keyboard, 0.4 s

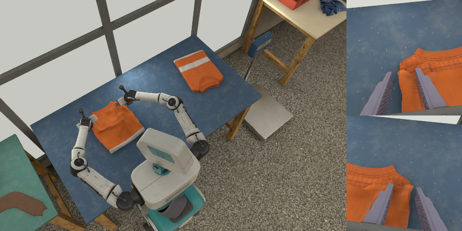R -338 1651 1036, -46 83 31, 72 15 67, 45. L -536 1652 879, -19 83 52, 83 -14 54, 47. Base. Camera 1684, 2 87 49, 100 -3 0

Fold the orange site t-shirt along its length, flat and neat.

R> f8 L> f8
